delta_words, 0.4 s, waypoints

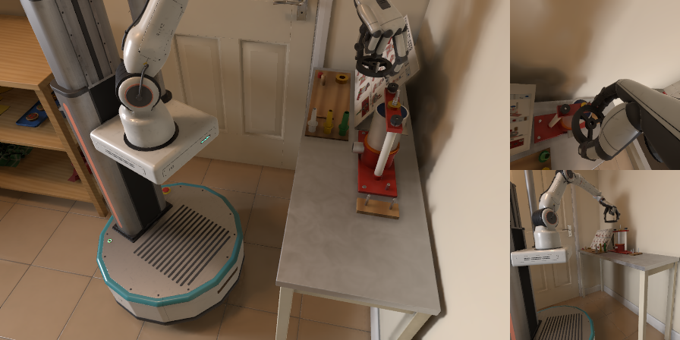R 338 520 933, -2 100 -1, 59 0 -81, 90, tips 21 8 177, 34 119 178, 9 120 178, -14 61 79, -31 59 72. Base. Camera 1594, -1 71 70, 100 1 0

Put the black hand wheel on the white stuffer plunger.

R right 59 down 19 near 61 cw 5 tipright 1 close 14t502532497i499484499m500484498r499500500l501500500 B500500499
